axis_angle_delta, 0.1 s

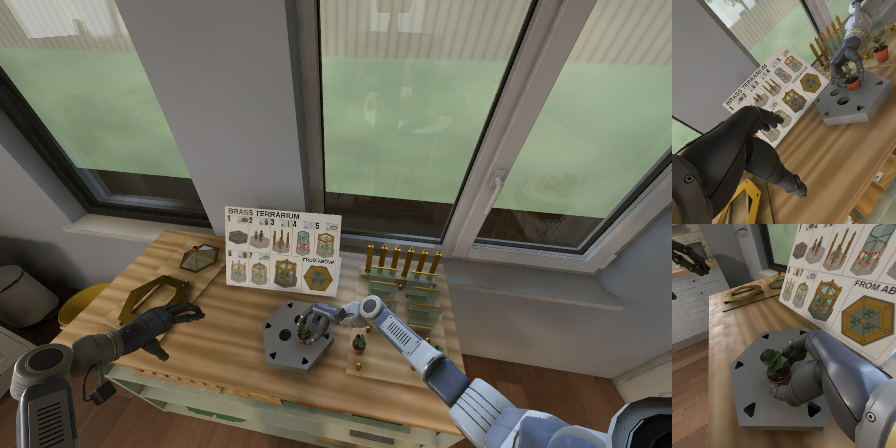R 478 52 60, -34 63 -69, 87 49 2, 32, tips 16 21 125, 24 69 126, 6 67 125, -10 43 56, -22 42 51. L 446 354 174, 26 -22 -94, -72 60 -34, 96, tips 15 12 123, 21 -106 124, 4 -106 125, -13 -107 122, -28 -104 102. Base. Camera 118 -6 802, 75 -7 -65, -9 -100 0

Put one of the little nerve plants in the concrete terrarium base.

right position: 0.0 0.0 -0.5; rotation: -0.66 -0.75 -0.04 0.1; gripper: 1.7; thumb: 0.2 1.9 -0.4; index: -0.2 -1.1 -0.3; middle: 0.0 -0.7 -0.2; ring: 0.0 0.0 0.0; little: 0.0 0.0 0.0
left position: 0.0 0.0 0.0; rotation: 0.13 -0.99 -0.04 0.1
base: 0.0 0.0 0.0
